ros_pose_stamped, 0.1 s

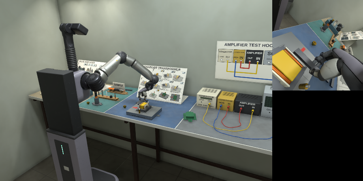R 418 -316 78, -6 0 -100, 4 100 -1, 11, tips 13 28 104, 19 51 105, 5 51 105, -8 36 47. Base. Camera -1015 -1092 766, 81 47 -35, 48 -88 -6
pose: {position: {x: 0.4179, y: -0.3164, z: 0.0783}, orientation: {x: -0.021, y: -0.999, z: 0.003, w: 0.028}}
gripper: {position: 0.0109}
thumb: {thumb_x: 0.0125, thumb_y: 0.0276, thumb_z: 0.1039}
index: {index_x: 0.0194, index_y: 0.0511, index_z: 0.1052}
middle: {middle_x: 0.0052, middle_y: 0.0511, middle_z: 0.1050}
ring: {ring_x: -0.0084, ring_y: 0.0364, ring_z: 0.0466}
base: {forward: 0.0000, left: 0.0000, turn_left: 0.000}

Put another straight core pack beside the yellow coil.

pose: {position: {x: 0.4173, y: -0.3173, z: 0.0744}, orientation: {x: -0.025, y: -0.999, z: -0.001, w: 0.026}}
gripper: {position: 0.0000}
thumb: {thumb_x: 0.0138, thumb_y: 0.0453, thumb_z: 0.0970}
index: {index_x: 0.0181, index_y: 0.0419, index_z: 0.1020}
middle: {middle_x: 0.0045, middle_y: 0.0422, middle_z: 0.1008}
base: {forward: 0.0000, left: 0.0001, turn_left: 0.000}
